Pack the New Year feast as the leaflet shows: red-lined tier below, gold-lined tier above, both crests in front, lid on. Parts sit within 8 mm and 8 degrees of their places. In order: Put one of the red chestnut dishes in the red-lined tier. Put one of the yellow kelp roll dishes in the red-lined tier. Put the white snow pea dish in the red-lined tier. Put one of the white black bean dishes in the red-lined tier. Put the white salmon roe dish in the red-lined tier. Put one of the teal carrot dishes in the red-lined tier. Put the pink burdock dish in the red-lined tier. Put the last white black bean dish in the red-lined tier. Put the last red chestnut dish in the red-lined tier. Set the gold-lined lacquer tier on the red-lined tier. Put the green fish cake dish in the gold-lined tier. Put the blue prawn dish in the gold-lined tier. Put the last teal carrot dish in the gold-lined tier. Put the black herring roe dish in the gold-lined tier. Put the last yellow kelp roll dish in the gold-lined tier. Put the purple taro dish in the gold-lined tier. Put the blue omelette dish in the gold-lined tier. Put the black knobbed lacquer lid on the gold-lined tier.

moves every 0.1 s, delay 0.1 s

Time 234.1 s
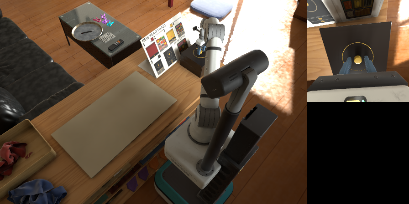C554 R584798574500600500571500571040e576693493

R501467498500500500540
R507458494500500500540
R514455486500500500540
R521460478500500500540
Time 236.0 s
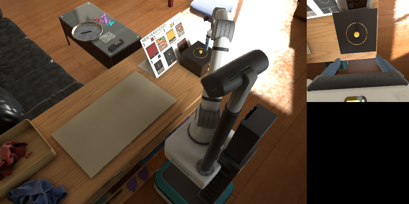C554 R596770561500600500571500571110e580675476

done
